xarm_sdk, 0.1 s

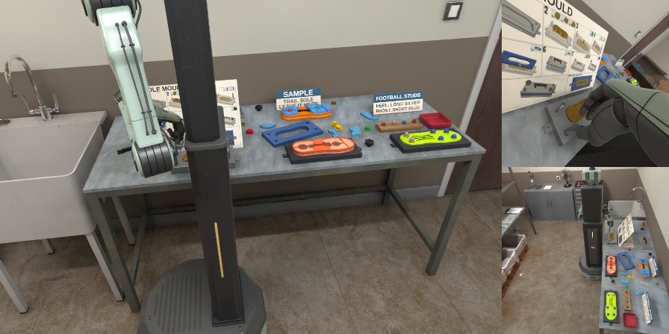R 33 -227 140, -2 1 -100, -85 -53 1, 22, tips 20 36 148, 31 78 150, 8 77 150, -13 48 80. Base. Camera -174 1000 825, -7 -82 -57, -99 11 -4
arm.set_servo_cartesian([33.3, -226.5, 140.5, 179.4, 1.1, -58.2])
arm.set_gripper_position(166)
arm.move_thumb(19.5, 36.3, 148.4)
arm.move_index(30.5, 78.2, 149.7)
arm.move_middle(8.3, 77.4, 149.9)
arm.move_ring(-13.3, 48.0, 79.7)
base.move(0.0, 0.0, 0.0)

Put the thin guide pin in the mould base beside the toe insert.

arm.set_servo_cartesian([46.4, -254.6, 168.0, 179.2, 0.6, -53.5])
arm.set_gripper_position(151)
arm.move_thumb(19.5, 36.2, 148.8)
arm.move_index(30.5, 76.6, 149.9)
arm.move_middle(8.3, 76.3, 150.4)
arm.move_ring(-13.4, 48.6, 79.4)
base.move(0.2, 0.0, 0.0)
